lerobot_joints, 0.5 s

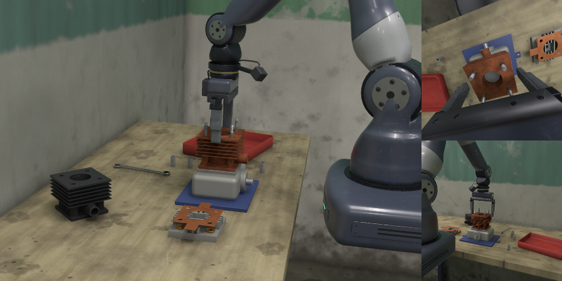R joints 18 27 106 0 47 -16, 410 -110 911, 1 0 -100, 3 100 0, 110. Torso joints 490. Base. Camera 203 1101 1238, 18 -94 -27, -98 -20 3
{"j1.pos": 17.6, "j2.pos": 26.9, "j3.pos": 105.7, "j4.pos": 0.2, "j5.pos": 47.1, "j6.pos": -16.0, "grip.pos": 100, "t1.pos": 490.3, "forward.pos": 0.0, "left.pos": 0.0, "turn_left.pos": 0.0}

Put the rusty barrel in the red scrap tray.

{"j1.pos": 17.5, "j2.pos": 29.9, "j3.pos": 106.7, "j4.pos": 0.1, "j5.pos": 43.0, "j6.pos": -16.0, "grip.pos": 100, "t1.pos": 490.3, "forward.pos": -0.1, "left.pos": 0.0, "turn_left.pos": 0.0}
